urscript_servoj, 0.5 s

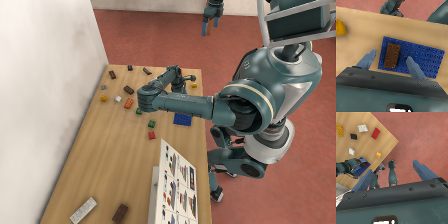R joints 125 47 -105 102 115 -97 53, 429 -217 321, 0 0 -100, 0 -100 0, 110. L joints 83 27 -107 98 103 -67 -84, 367 47 27, -31 -18 -93, -50 86 0, 84. Torso joints 325. Base. Camera 5 652 815, 38 -48 -79, -77 -64 2
servoj([2.1862, 0.8266, -1.8280, 1.7822, 2.0124, -1.6872, 0.9268]) # right
rq_move(0) # right
servoj([1.4519, 0.4660, -1.8655, 1.7119, 1.7927, -1.1771, -1.4640]) # left
rq_move(59) # left
set_torso([0.325])
set_base([0.000, 0.000, 0.0000])

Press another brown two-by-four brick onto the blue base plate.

servoj([2.1814, 0.8296, -1.8309, 1.7887, 2.0075, -1.6803, 0.9288]) # right
servoj([1.5039, 0.4805, -1.8417, 1.7489, 1.8322, -1.2139, -1.4427]) # left
set_torso([0.329])
